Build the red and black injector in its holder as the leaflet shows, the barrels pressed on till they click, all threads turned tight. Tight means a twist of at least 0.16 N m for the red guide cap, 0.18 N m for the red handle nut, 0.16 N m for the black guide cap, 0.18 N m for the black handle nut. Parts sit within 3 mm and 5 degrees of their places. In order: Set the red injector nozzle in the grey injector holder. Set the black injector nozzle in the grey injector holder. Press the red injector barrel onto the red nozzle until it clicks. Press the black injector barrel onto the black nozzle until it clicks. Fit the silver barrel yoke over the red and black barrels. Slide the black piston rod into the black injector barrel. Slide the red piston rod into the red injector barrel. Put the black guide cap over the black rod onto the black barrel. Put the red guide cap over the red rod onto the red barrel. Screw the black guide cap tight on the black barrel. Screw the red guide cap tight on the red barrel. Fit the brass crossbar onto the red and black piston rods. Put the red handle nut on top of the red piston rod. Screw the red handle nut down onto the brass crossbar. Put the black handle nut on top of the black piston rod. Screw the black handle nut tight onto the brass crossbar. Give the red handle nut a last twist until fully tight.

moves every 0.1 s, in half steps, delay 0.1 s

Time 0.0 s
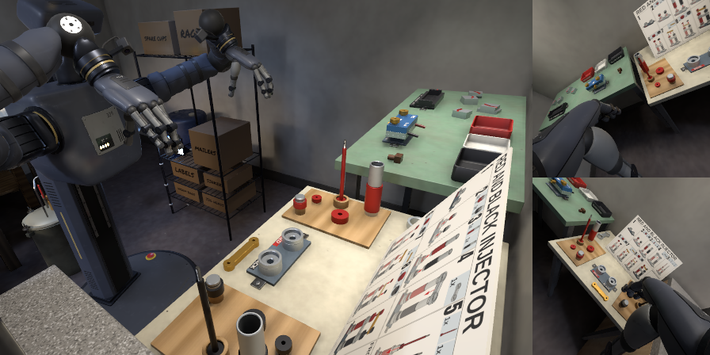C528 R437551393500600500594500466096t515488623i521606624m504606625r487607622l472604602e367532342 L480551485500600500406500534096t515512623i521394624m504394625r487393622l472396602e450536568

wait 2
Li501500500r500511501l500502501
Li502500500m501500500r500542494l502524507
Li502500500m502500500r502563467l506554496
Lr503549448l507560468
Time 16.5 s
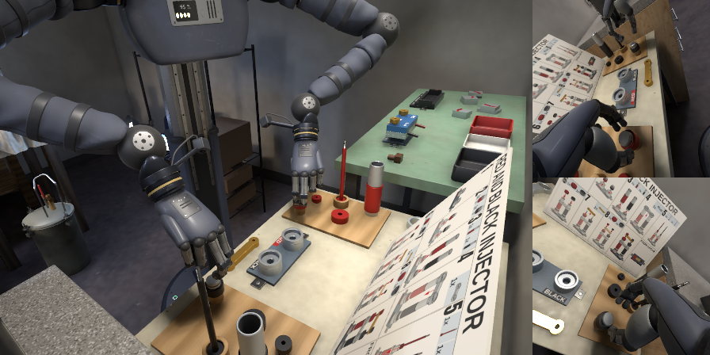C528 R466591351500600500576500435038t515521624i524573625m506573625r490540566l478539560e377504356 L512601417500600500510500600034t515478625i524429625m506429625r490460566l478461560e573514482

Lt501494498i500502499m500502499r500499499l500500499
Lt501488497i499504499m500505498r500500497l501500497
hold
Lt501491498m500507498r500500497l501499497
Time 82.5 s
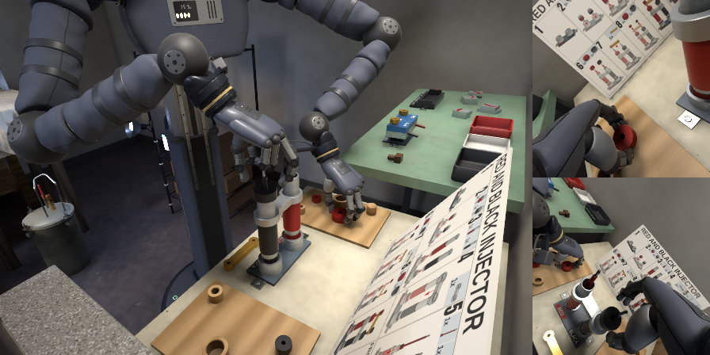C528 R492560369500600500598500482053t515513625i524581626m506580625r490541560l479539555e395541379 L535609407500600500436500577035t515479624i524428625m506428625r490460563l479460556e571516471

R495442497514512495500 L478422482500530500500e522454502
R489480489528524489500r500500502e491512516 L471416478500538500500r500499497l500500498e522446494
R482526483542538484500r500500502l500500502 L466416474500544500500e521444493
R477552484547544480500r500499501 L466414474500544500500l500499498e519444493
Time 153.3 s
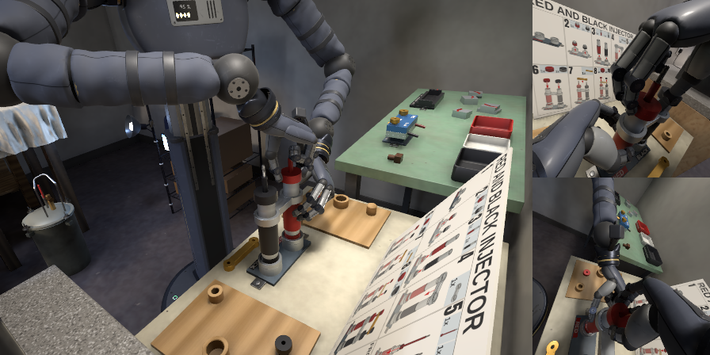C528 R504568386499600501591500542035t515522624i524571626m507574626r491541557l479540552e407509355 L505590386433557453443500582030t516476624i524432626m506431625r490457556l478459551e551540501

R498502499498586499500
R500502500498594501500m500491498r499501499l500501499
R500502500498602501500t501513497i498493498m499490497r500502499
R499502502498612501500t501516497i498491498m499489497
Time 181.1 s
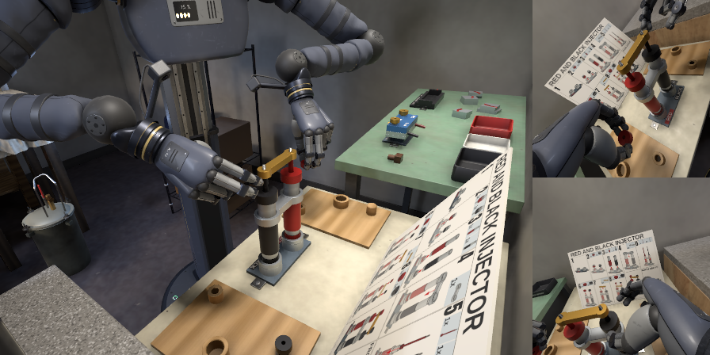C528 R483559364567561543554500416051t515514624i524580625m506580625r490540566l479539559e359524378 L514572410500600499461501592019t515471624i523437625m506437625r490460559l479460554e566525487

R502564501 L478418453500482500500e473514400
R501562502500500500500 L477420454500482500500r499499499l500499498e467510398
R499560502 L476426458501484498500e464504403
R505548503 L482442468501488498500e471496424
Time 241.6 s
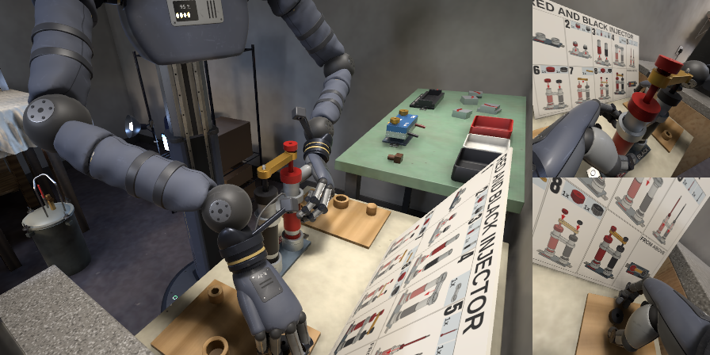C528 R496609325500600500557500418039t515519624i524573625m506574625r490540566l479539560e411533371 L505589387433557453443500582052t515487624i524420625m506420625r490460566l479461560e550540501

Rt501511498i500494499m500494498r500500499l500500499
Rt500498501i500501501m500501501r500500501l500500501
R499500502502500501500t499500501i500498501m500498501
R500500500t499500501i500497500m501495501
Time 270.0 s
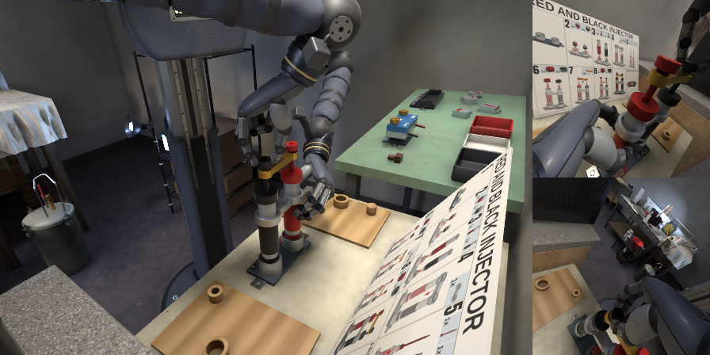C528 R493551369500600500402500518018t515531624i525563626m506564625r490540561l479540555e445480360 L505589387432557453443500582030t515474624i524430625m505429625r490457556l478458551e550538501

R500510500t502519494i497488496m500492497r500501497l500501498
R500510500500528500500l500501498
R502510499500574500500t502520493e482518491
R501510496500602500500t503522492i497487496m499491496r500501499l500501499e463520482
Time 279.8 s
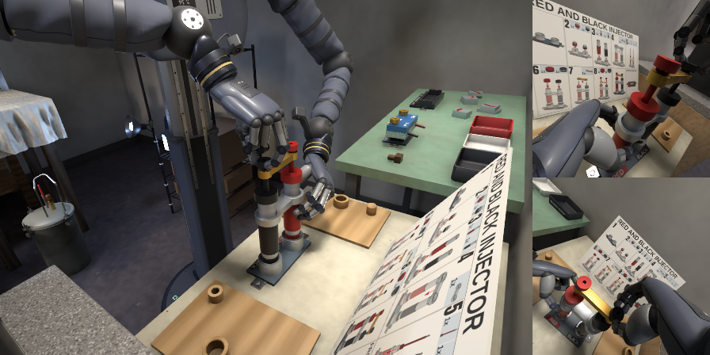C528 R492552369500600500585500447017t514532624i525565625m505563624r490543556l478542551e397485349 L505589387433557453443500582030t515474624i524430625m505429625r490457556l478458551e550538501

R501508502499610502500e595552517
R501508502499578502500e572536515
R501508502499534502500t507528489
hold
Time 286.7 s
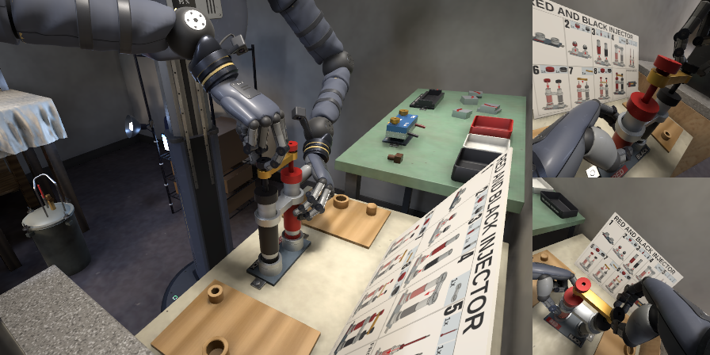C528 R492552369500600501581501442017t515531623i524564625m506563624r490543556l478542551e398486349 L505589387433557453443500582030t515474624i524430625m505429625r490457556l478458551e550538501

R503506503499604502500
R501504502499566502500
hold
hold
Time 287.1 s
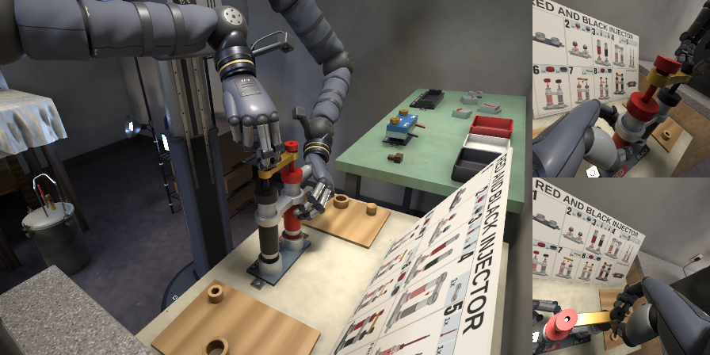C528 R492552370500600500535500406017t515531623i525564625m506563624r490543556l478542551e413496351 L505589387432557453443500582030t515474624i524430625m505429625r490457556l478458551e550538501

R500506500500502500500
hold
hold
R502500499t504523492i497487496m500490496
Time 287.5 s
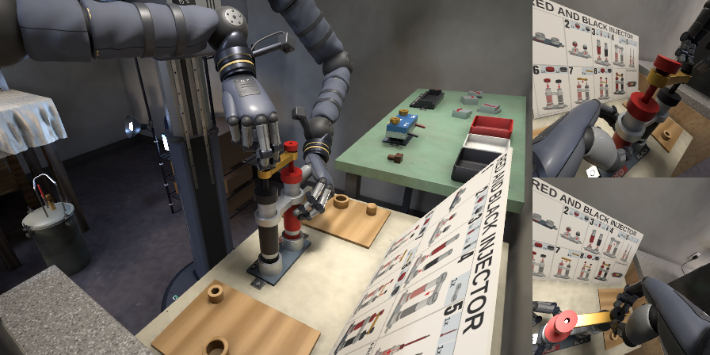C528 R492552370500600500534500406017t516531623i525564625m506563624r490543556l478542551e414496352 L505589387433557453443500582030t515474624i524430625m505429625r490457556l478458551e550538501

R500496500502492501500t501508498i499496499m500496499
R501496498500450500500t500499500i500501500m500501500e458474489
R501498498500408500500t500498500i501502500m500502500
R497498497500390500500t500498500i500503500m500503500e410454488
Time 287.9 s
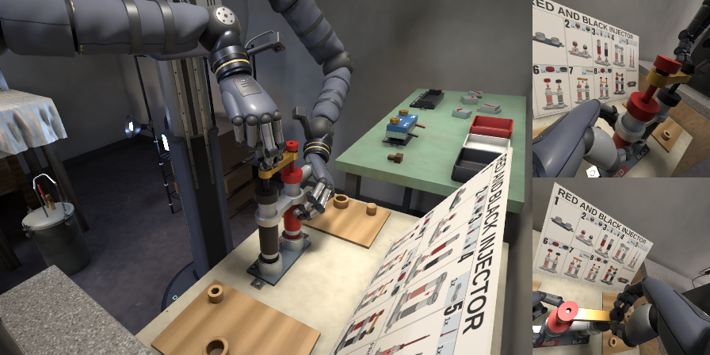C528 R492552369500600500557500418021t516529624i524566625m506565625r490543556l478542551e410494351 L505589387432557453443500582030t515475624i524430625m505429625r490457556l478458551e550538501

R497498497500390500500t500497500i500504500m500504500
R501498498501406498500t499495500i499504500m500505500r500498504l501498503e456440494
R502498499502424499500m500503500r500499503l500499503
R502498499502434501500i499500500r500498506l501498505
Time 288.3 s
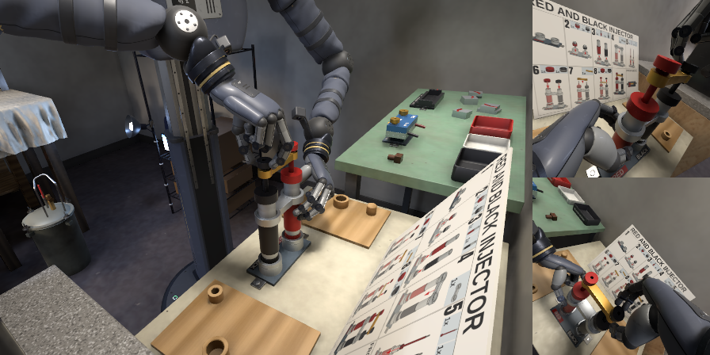C528 R491552369499600500596501472028t515526624i524570625m506569625r490543557l478541552e395482348 L505589387433557453443500582030t515474624i524430625m505429625r490457556l478458551e549538501

R503500497501438498500r500500504l500499503
R501500496501442498500r500500504
R501500496500444500500r500500502l500500502
R503500497500444500500r500500502e508530500
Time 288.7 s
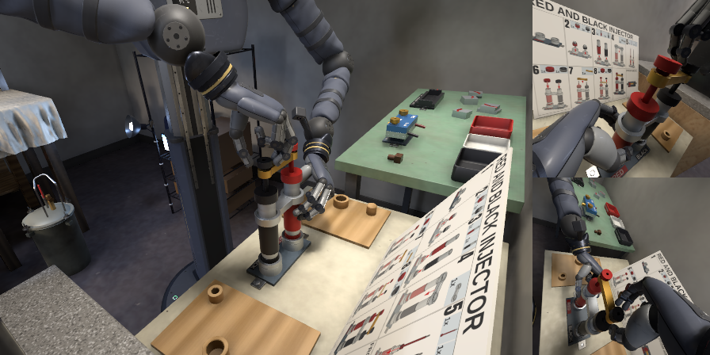C528 R492552369500600500598500519032t515523624i523570625m506570625r490541563l478539556e396473348 L505589387433557453443500582030t515474624i524430625m505429625r490457556l478458551e549538501

R502500499500440500500r500500502l501500502e501566502
R500500500500426500500e512590508
R500502500500414500500r500499501l501500501e541576509
R502502499500402500500l500500501
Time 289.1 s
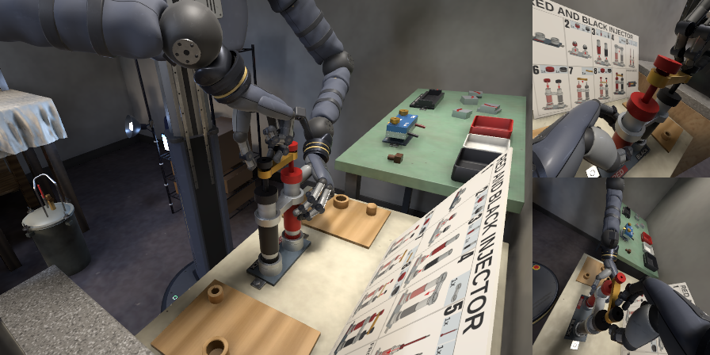C528 R492551369500600500572501569032t515523624i523570625m506570625r490541565l479539559e399485349 L505589387433557453443500582030t515474624i524430625m505429625r490457556l478458551e550538501

R504500499500390500500r500499501
R506502502499384502500m500500501e612498516
R504502501499384502500
R502498499499414502500e584478519
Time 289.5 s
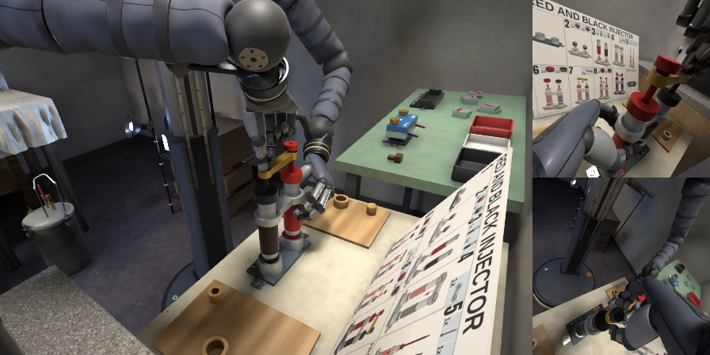C528 R493552369500600500498500600032t515523624i523570625m506570625r490540566l478539559e417491351 L505589387432557453443500582030t515475624i524430625m505429625r490457556l478458551e550538501

R501500498498462501500
hold
hold
R501500498500500500500
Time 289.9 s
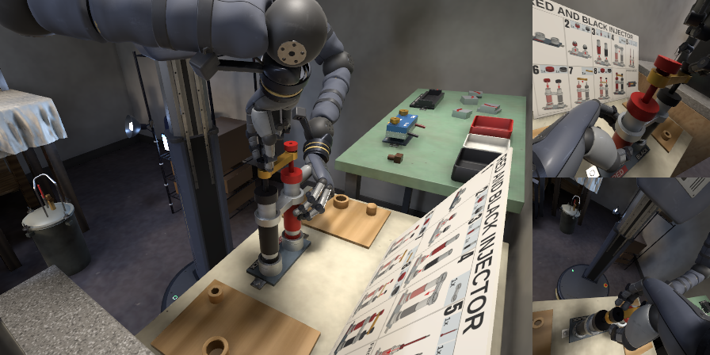C528 R493551369500600500471500596032t515523624i523570625m506570626r490540566l478539559e428488353 L505589387433557453443500582030t515474624i524430625m505429625r490457556l478458551e550538501

hold
Rt500504501i500495500m500494500
hold
R502500501t500504500i500495500m500494500
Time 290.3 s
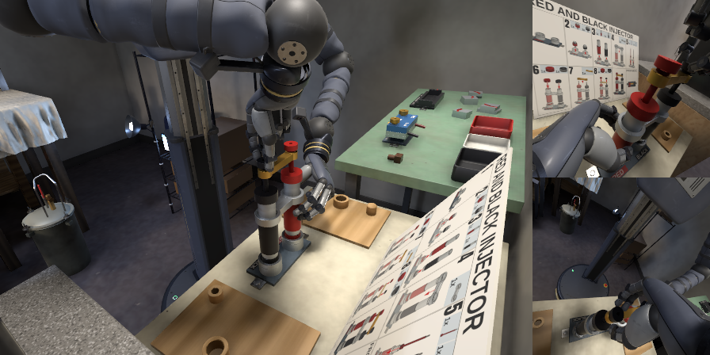C528 R493551369500600500471500596027t515525624i523567625m506567626r490540566l478539559e428488353 L505589387432557453443500582030t515474624i524430625m505429625r490457556l478458551e550538501

Rt500506500i500495500m500496500
Rt500505499i500498500m500498499r500500499
Rt501517495i499493497m500493496r500500498l501500498
Rt503527489i498487495m500487493r500500497
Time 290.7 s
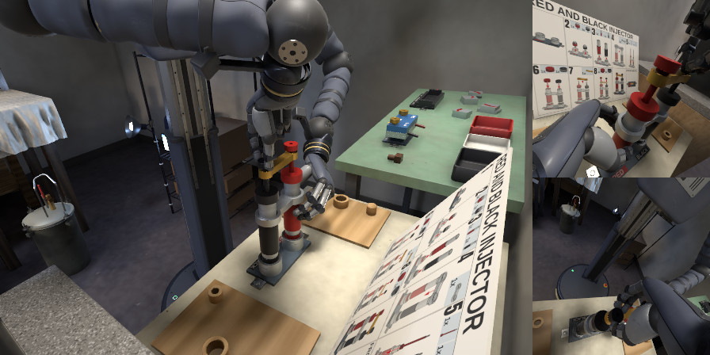C528 R493551369500600500471500596021t515528625i524565626m506564626r490540566l478539559e428488353 L505589387433557453443500582030t515474624i524430625m505429625r490457556l478458551e550538501

Rt503528489i498486495m500486494r500500497l501501497
R500500500t503530488i498484495m499485494r500500497
Rr500500497l501500498
Rr500500497l500500498
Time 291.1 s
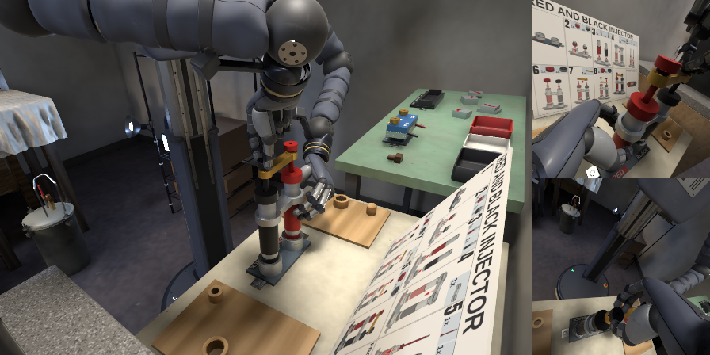C528 R493551369500600500471500596018t515531624i524564625m506563625r490540562l479540556e428489353 L505589387432557453443500582030t515474624i524430625m505429625r490457556l478458551e550538501

Rt503529488l500500498
Rt503526489i497486495m501487494r500501497l500500498
R500504500t502524491i497487496m501489495l500501498
R500508500500510500500t502522492i497488496r500501498l500501498
R501508498500552500500m499489496r500501498l500501498
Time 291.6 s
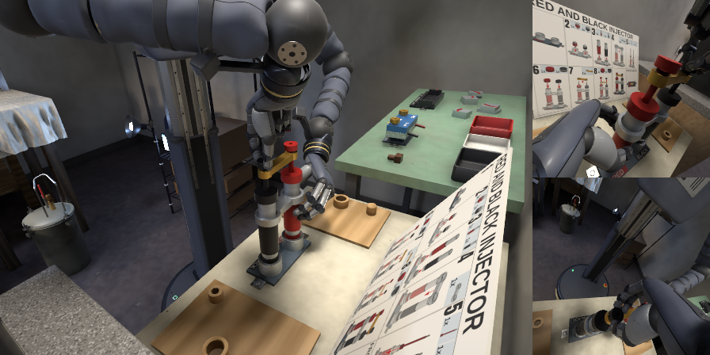C528 R493552369500600500471500596018t515530624i524564625m506562625r490541558l478540553e428489353 L505589387432557453443500582030t515474624i524430625m505429625r490457556l478458551e550538501

R499508498500592500500e416508480
R495508497500610500500t502523492r500501499l500501499e394504480
R496508499500612500500t503525491m500489495r500501499e396494485 Lt501465485i498518495m500516495
R498508499500606500500i498487496m500488495r499502499
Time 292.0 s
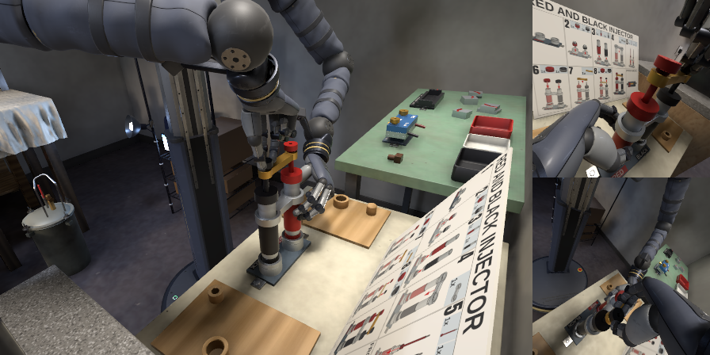C528 R493552369500600499528501596018t515530624i523564625m505563625r490542557l478542551e413489350 L505589387433557453443500582030t515474624i524430625m505429625r490457556l478458551e549538501

R500508500500598500500t503526491e425474494
R498508499502586499500t503526490e447464496
R498508501502572501500
R498508501500566500500 Lt501467487
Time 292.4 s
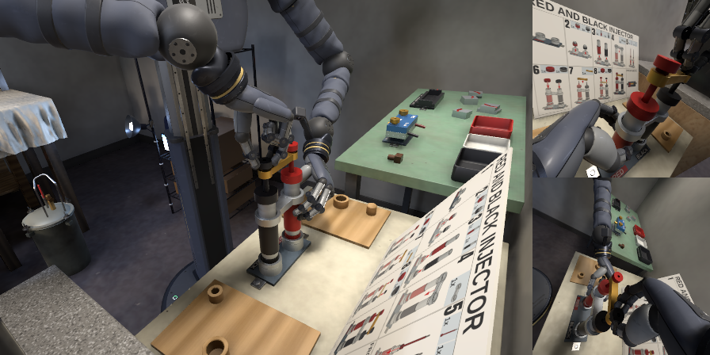C528 R492552369500600500588500547018t514530624i523563625m506563625r489543556l478542551e397484348 L505589387433557453443500582030t515474624i524430625m506429625r490457556l478458551e550538501

R499508502500558500500e483504502
R499506502502534501500e487518503
hold
R500508500500502500500t507526491 Lt501468487i498518495m500516495
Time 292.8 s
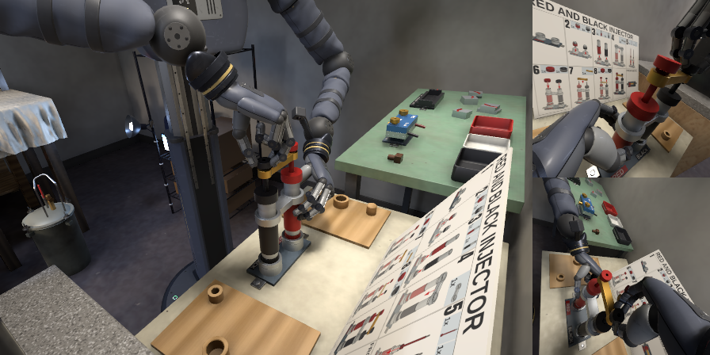C528 R492552369500600500599500516018t512530624i523563625m506563625r489543556l478542551e394482349 L505589387433557453443500582030t515474624i524430625m506429625r490457556l478458551e550539501

hold
hold
R499508502501532502500t507524491i499489496m500489495e490538506 Lt501469488i497517495
R499508504501562502500t507523492m500489496e494554509 Lm499515495
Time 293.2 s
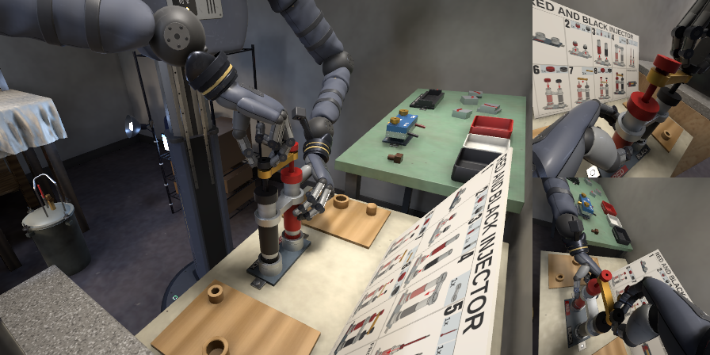C528 R492552369500600500599500513018t513530624i523563625m506563625r489543556l478542551e393482349 L505590387433557453443500582030t515474624i525430625m506429625r490457556l478458551e550538501

R499508504500574500500i498490497
R503508503500570500500t507526491i498489497m500489496
R504506501500544500500m500488495 Lm500516495
hold
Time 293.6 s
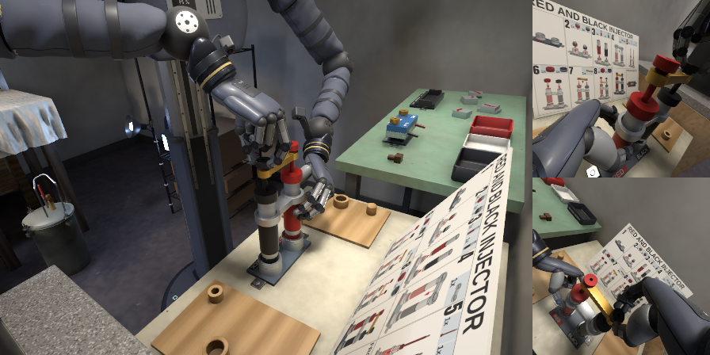C528 R492552370500600500593500464018t511530624i524562625m506563625r489543556l478542551e394492350 L505589387433557453443500582030t515474624i524430625m506429625r490457556l478458551e550538501

Rt510523492i498491497m499488495
R501506502502502501500t511522493i497492497m499489496
Rt511520493i498493497m499490496
Rt511520494
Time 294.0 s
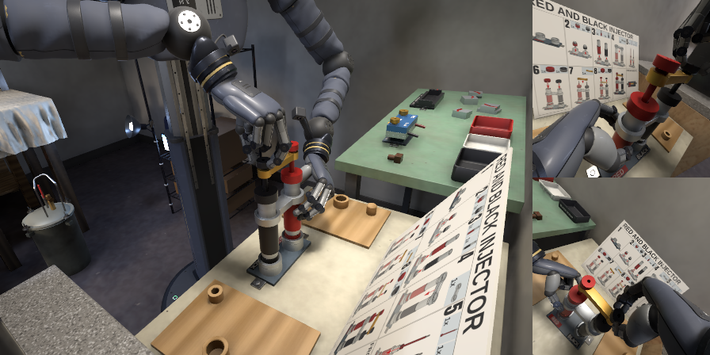C528 R492552370500600500592500461018t512530624i524562625m506563625r489543556l478542551e394493350 L505589387433557453443500582030t515474624i524430625m506429625r490457556l478458551e550538501

Rt508515496i499494498m500493497
R500502500t502505499i499498500m500498499
R499498498500496500500t499500500i500501500m500501500
R499500496499470502500t499498500i500502500m500502500e491474495
R501500496501440502500t500497500i500503500m500503500e490450491
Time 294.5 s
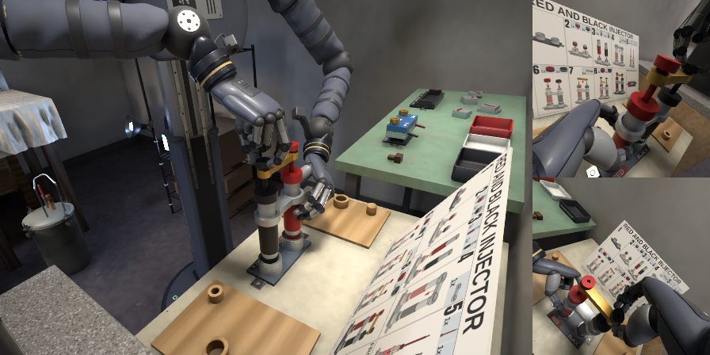C528 R492552370500600500592500462020t512528624i524563625m506564625r489543556l478542551e394493350 L505589387433557453443500582030t515474624i524430625m506429625r490457556l478458551e550538501

R501500498502428501500t500496500i500504500m500504500
R501500496501430498500t502496500i500505500m500505500r500498504l501498503
R501500496501434498500m500503500r500499503l500499503
R501500496500436500500t502499500r500498507l500499504
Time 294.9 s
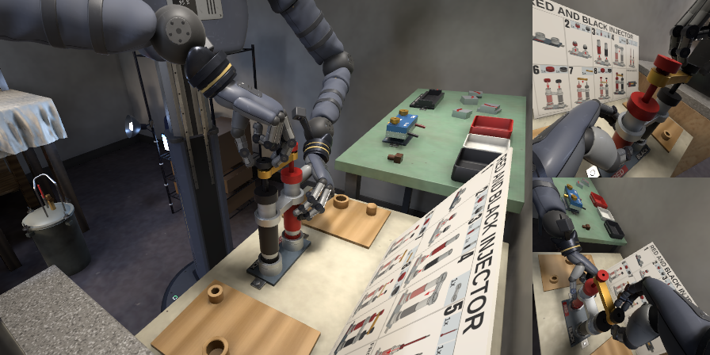C528 R492552369499600500599501511029t512524624i524568625m506569625r490543557l478542551e393483349 L505589387433557453443500582030t515474624i524430625m506429625r490457556l478458551e550538501

R502500499500432500500t502500500r500500504l500499502e520522501
R504500501500424500500r500500504l501498504e527560507
R502500501500416500500r500500502e541570511
R500500500502436501500r500500502l501499503
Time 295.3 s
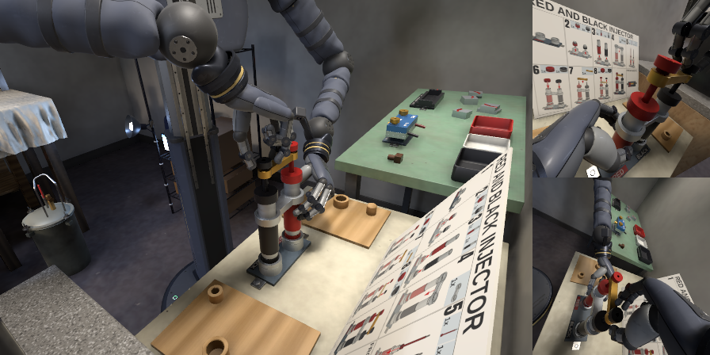C528 R492551369500600499581501559032t515523624i524570625m506570625r490541563l478540556e398488349 L505589387433557453443500582030t515474624i524430625m506429625r490457556l478458551e550538501

R502500499501472498500r500500502
R501502498500494500500l500500502
Rr500499501
R500500500500500500500t500501500m500499500
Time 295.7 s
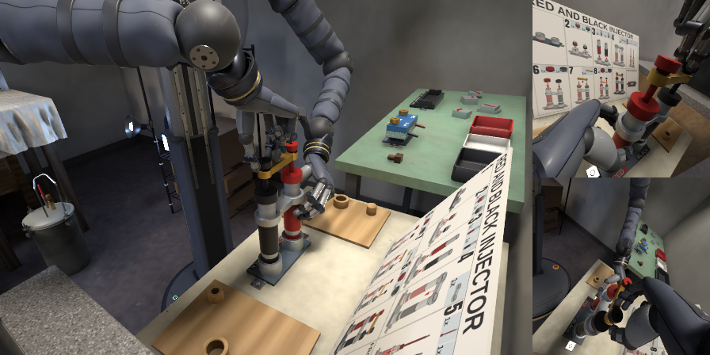C528 R493551369500600500560500580032t515523624i524570625m506570625r490541565l479539559e403494350 L505589387432557453443500582030t515474624i524430625m506429625r490457556l478458551e550538501

R501500498t500505500i500496500m500495500
hold
R499502498t500504500i500496500m500495500
Rt500504500i500496500m500496500
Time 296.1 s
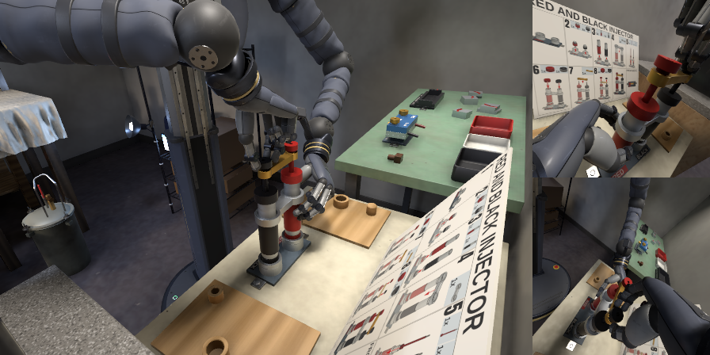C528 R492551369500600500560500580025t515527624i524567625m506566625r490540566l478539560e403494350 L505589387433557453443500582030t515474624i524430625m506429625r490457556l478458551e550538501

Rt500504500i499501500m500499500
Rt500505499i499498500m500497499l501500499
Rt502517494i498491497m500491496r500500497l501501498
R500504500t503527489i498485495m499485493l501501497
R500506500500524500500t503529488i498484495m499484493r500500497 Lt502469488i498517495
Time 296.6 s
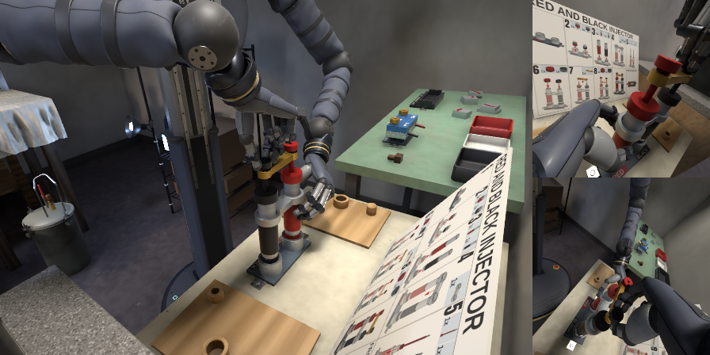C528 R492551368500600500560500580020t515530624i524566625m506564625r490540565l479539559e402494350 L505589387433557453443500582030t515474624i524430625m506429625r490457556l478458551e550538501

R498504501499562502500t503529488i498484495r500500497l501500498
R495504503499582502500l501500498
R495504503500582500500t507529488r500500497l500500498
R497504503500576500500t510529488i497487496m499484493l500500498e463512507
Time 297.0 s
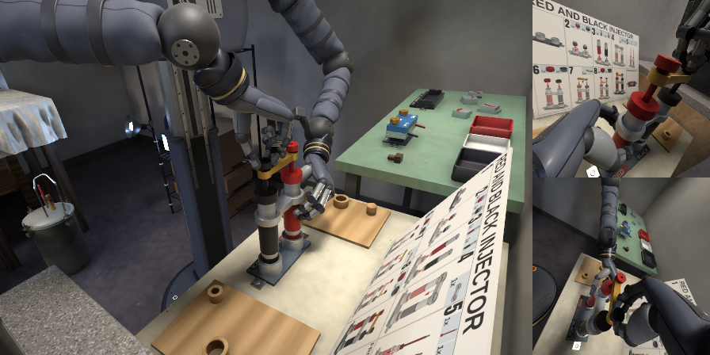C528 R492552369499600500585501552017t510531623i524563625m506564625r490540561l479540556e395492350 L505590387433557453443500582030t515474624i525430625m506429625r490457556l478458551e550538501

R500504500500554500500t512527489i497488496r500501497l500500498e477530510
Rt513526490i498490497l500501498
R501504498500506500500t514525491m500485494r500501498l500501498
Rt514524491i498491497r500501498
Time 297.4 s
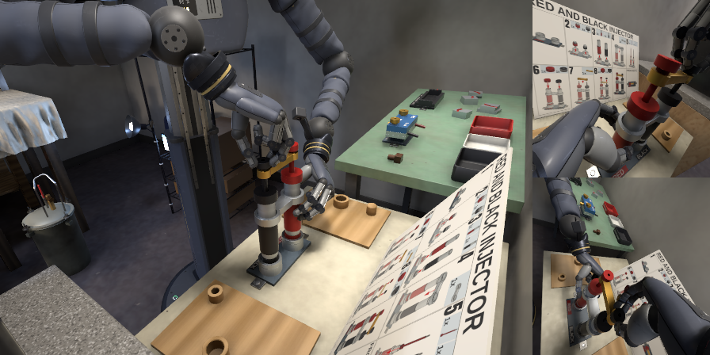C528 R491552370500600500599500517017t508531623i524562625m505564625r490541558l478540553e390495351 L505590387433557453443500582030t515474624i525430625m506429625r490457556l478458551e550538501

Rt512521493i498492497m500487495
R499502498t505510498i499496499m500494498r500501500
R499498496t499500500i500501500m499500500r500499501l500500501
R502498494500480500500t500499500i500502500m499502500e505486495
R502500494500450500500t501497500i500503500m499502500
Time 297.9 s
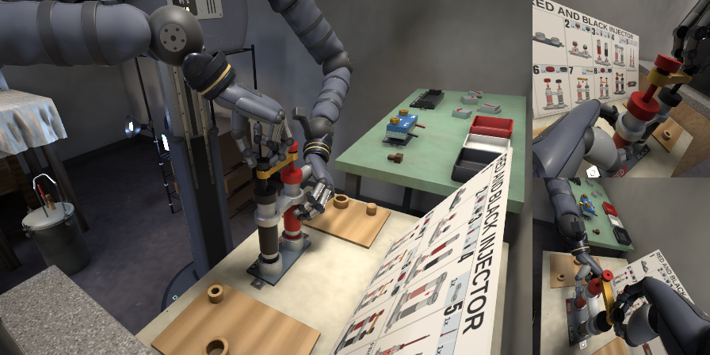C528 R491552369500600500599500517018t509531624i525563625m506565625r490542557l478541552e390495351 L505590387433557453443500582030t515474624i525430625m506429625r490457556l478458551e549538501

R501500496500430500500t501496500i500503500m500503500
R503500497500418500500t502494500i499505500m501505500r500500502l500500502
R502500499500414500500t504495500i499505500m501503499r500500504l500500503
R504498501500440500500t504497501m501501500r500499504l500500503
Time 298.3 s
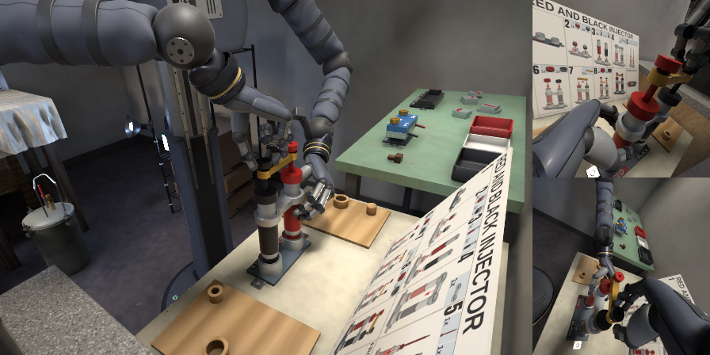C528 R491552369500600500579501561028t509526624i525568625m505570626r490541558l478541553e396494350 L505590387433557453443500582030t515474624i525430625m506429625r490457556l478458551e550538501

R504498501500476500500t504499501i499500500r500498503
Rr500499503l500500502
Rr500501504l501499503
hold
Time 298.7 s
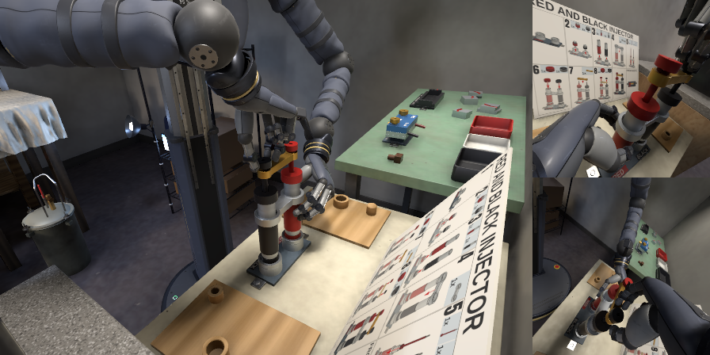C528 R492551369500600500560500580033t514523625i524570625m506571626r490539563l478540556e402495351 L505590387433557453443500582030t515474624i525430625m506429625r490457556l478458551e550538501

Rl501499502
R501502498
hold
R501502498
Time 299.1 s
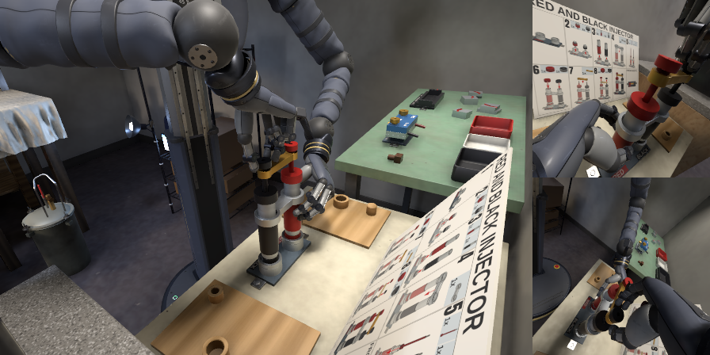C528 R492552369500600500560500580032t515523625i523570625m506571626r490540566l479539559e402495351 L505590387433557453443500582030t516474624i525430625m506429625r490457556l478458551e550538501

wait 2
Rt500503500i500499501m500497500
Rt500506500i500496501m500494500
Ri500495500
R502500501t500505500i500493500m500494500
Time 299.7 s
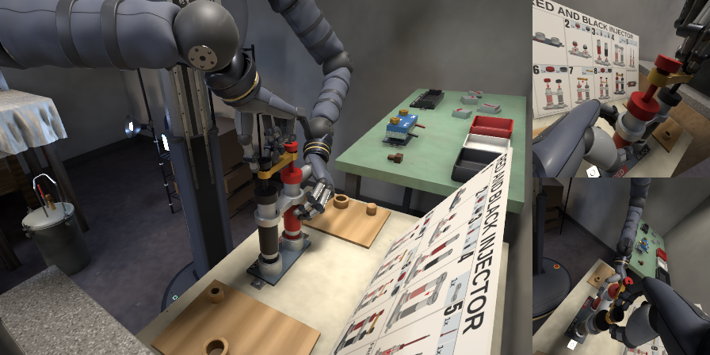C528 R492552368500600500560500580030t515525625i523570626m506569626r490540566l479539559e402495351 L505590387433557453443500582030t516474624i525430625m506429625r490457556l478458551e550538501

Rt501505499i500496499m500497499
R501500498t502516495i499491497m500493496r500500497l500500498
Rt503527489i498487495m499488494
Rt503529488i498485495m499486494r500500497l501500497
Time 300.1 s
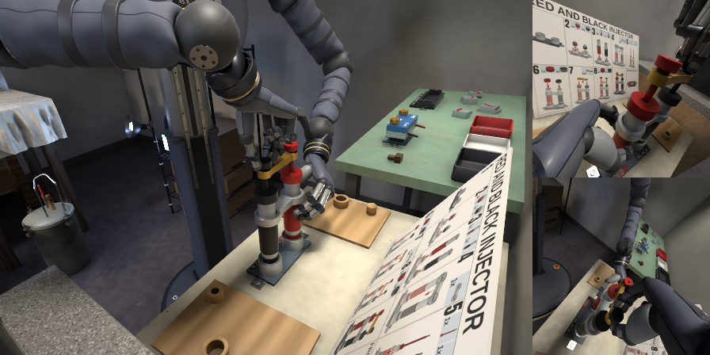C528 R492552369500600500560500580020t515530624i524565626m506564625r490540566l479539559e402495351 L505590387433557453443500582030t516474624i525430625m506429625r490457556l478458551e550538501

Rt504530488i498483495m499485494r500500497
Rt504529488i497483494r500500497l501501498
Rr500500497l500500498
R500502500t504527489i497485495m501487494r500500497l500500498
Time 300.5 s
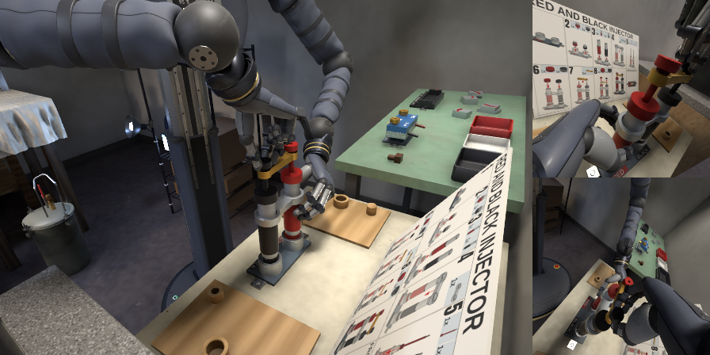C528 R492552369500600500560500580018t515531624i524564625m505563625r490540562l479540556e402495351 L505590387433557453443500582030t516474624i525430625m506429625r490457556l478458551e550538501

R500504500500502500500t504526490m501488495l500500498
R500504500500532500500t503525490i498486495r500501497l500501498e476492498
R498504501500568500500t503524491i498487496m499489496l500501498
R495504503500584500500t505523491i498488496
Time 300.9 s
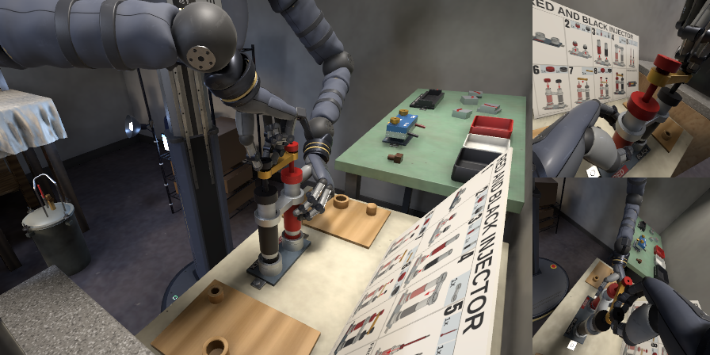C528 R492552369500600500568500574018t513531624i524564625m506564625r491540558l479540553e400495350 L505590387433557453443500582030t516474624i525430625m506429625r490457556l478458551e550538501

R497504503500582500500t507522492r499501499l500501499e453498504
R499502504501574498500t510521493l500501499e466526512
R501502502501546498500t513520493r499501499
hold
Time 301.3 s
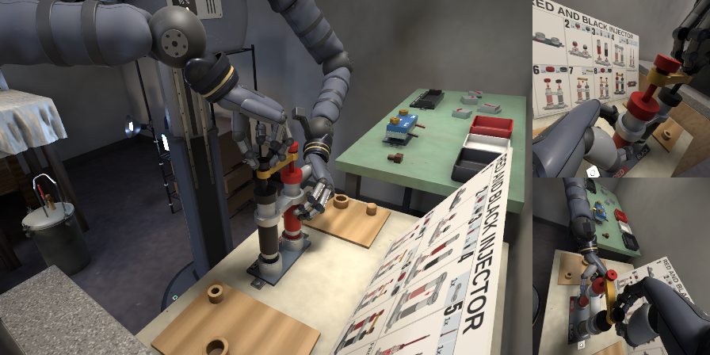C528 R491552369500600500597500523016t507533623i525563625m505563625r490542557l478541551e390495351 L505590387433557453443500582030t516474624i525430625m506429625r490457556l478458551e550538501

Rt516520494m501490496r500501499
Rt516520494
Rt512515496i497492498m500493497
R501498498t502506498i499497499m499497499
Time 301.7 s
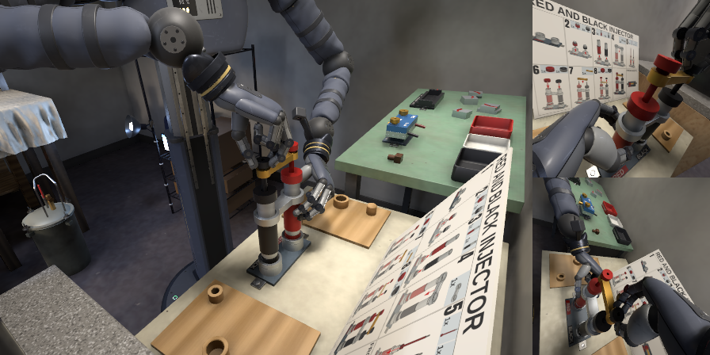C528 R492552369500600500599500517017t510531624i525563625m506563625r490542556l478542551e390496352 L505590387433557453443500582030t516474624i525430625m506429625r490457556l478458551e550538501

R501496496501496502500t496501499i500501500m499501500r500499500
R501498496499470502500t497499499i500502500m500502500e512486495 Lt503469488
R501498496500440500500t498498500i500503500m500503500
R503498497500422500500t499497500i500503500m500503500
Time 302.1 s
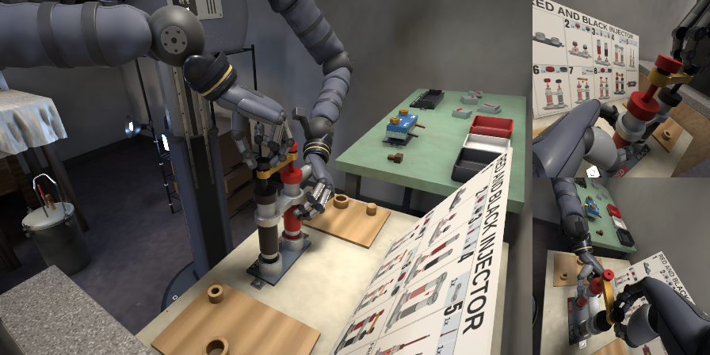C528 R491552369499600500598501521020t508530623i525565625m505565626r490542556l478542551e391495351 L505590387433557453443500582030t516474624i525430625m506429625r490457556l478458551e550538501

R502500499500412500500t503494501i499505500m500505500r500499502l500499504
R502500501501420498500t505495501i499504500m501503500r500499506l500499503
R502500501502456499500t506497501i499501500r500499505l501498506
R502500501500488500500l500500503
